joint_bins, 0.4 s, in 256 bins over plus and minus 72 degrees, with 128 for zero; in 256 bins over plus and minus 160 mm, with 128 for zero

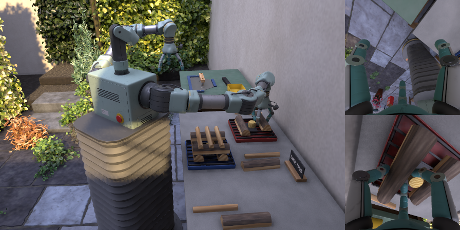R joints 77 47 -70 59 -143 117 21, 589 -449 920, -1 0 -100, -63 77 0, 47, tips 0 -39 147, 22 18 145, -22 18 145. L joints 119 26 -101 84 -103 116 -57, 523 131 1152, 0 0 -100, 26 -97 0, 142, tips 0 82 147, 71 -41 147, -71 -41 147. Torso joints 368. Base. Camera -686 -880 1624, 68 57 -46, 63 -78 -4

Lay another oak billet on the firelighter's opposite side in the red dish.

127 127 128 127 128 127 128 59 128 128 128 128 128 128 128 128 128 128 128 128 128 128 128 128 255 128 128 128 128 128 128 128 128 128 128 128 128 128
